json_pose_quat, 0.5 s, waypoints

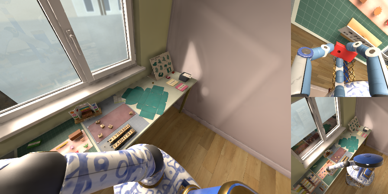R 367 405 921, -1 1 -100, 6 -100 -1, 29, tips 0 -21 146, 21 12 146, -20 12 146. Base. Head -46 44. Camera -3 92 1537, 50 -52 -69, -72 -69 0
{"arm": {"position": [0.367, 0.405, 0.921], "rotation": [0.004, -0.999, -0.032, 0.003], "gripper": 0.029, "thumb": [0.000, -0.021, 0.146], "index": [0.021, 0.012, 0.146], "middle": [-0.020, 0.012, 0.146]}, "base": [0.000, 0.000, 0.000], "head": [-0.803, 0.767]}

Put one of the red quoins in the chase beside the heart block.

{"arm": {"position": [0.382, 0.251, 0.922], "rotation": [0.000, -0.999, -0.043, 0.002], "gripper": 0.012, "thumb": [0.000, -0.011, 0.142], "index": [0.003, 0.004, 0.137], "middle": [-0.002, 0.004, 0.138]}}
